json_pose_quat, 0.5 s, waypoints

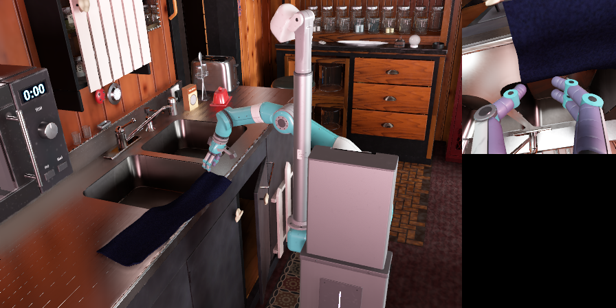R 163 586 970, -3 38 -92, -99 14 9, 32, tips 0 -24 122, 10 23 123, -10 22 123. Camera -1278 -195 1839, 81 38 -45, 40 -91 -7
{"arm": {"position": [0.163, 0.586, 0.970], "rotation": [0.116, -0.635, 0.748, 0.157], "gripper": 0.032, "thumb": [0.000, -0.024, 0.122], "index": [0.010, 0.023, 0.123], "middle": [-0.010, 0.022, 0.123]}}

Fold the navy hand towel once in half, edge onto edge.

{"arm": {"position": [0.166, 0.588, 0.930], "rotation": [0.116, -0.635, 0.748, 0.158], "gripper": 0.033, "middle": [-0.010, 0.023, 0.123]}}
